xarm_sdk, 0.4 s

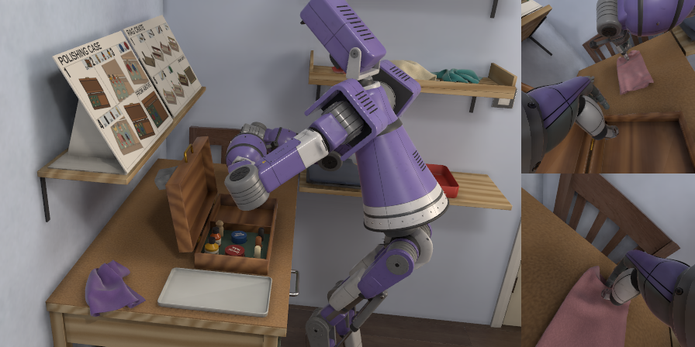R 557 -197 14, -1 2 -100, 51 -86 -3, 0, tips 16 40 123, 17 55 123, 7 45 63, -10 42 56. L 419 99 118, 0 0 -100, -79 62 0, 24, tips 15 -19 124, 15 -74 125, 6 -43 74, -10 -40 66. Base. Camera -391 1459 826, 44 -81 -39, -87 -50 5
right.set_servo_cartesian([557.4, -196.7, 13.9, -178.6, -0.1, 30.8])
right.set_gripper_position(0)
right.move_thumb(15.7, 40.0, 122.8)
right.move_index(16.7, 54.9, 123.4)
right.move_middle(6.6, 44.6, 63.1)
right.move_ring(-10.1, 42.5, 56.1)
left.set_servo_cartesian([419.2, 98.6, 118.1, 179.9, 0.1, -128.0])
left.set_gripper_position(215)
left.move_thumb(14.6, -19.4, 124.2)
left.move_index(14.8, -74.0, 125.0)
left.move_middle(6.1, -43.4, 74.0)
left.move_ring(-9.9, -40.1, 66.0)
base.move(0.0, 0.0, 0.0)

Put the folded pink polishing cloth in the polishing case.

right.set_servo_cartesian([555.8, -196.0, 15.5, -178.3, 0.2, 28.4])
right.move_thumb(16.9, 55.3, 116.9)
right.move_index(18.9, 41.7, 118.2)
right.move_middle(6.6, 44.8, 62.7)
right.move_ring(-10.0, 42.8, 55.6)
left.set_servo_cartesian([419.6, 98.4, 117.9, 179.9, 0.0, -128.0])
left.set_gripper_position(213)
left.move_thumb(14.7, -19.1, 124.3)
left.move_index(14.3, -74.2, 124.9)
left.move_middle(5.7, -43.4, 73.9)
left.move_ring(-9.9, -40.6, 65.8)
base.move(-0.1, -0.1, 0.0)
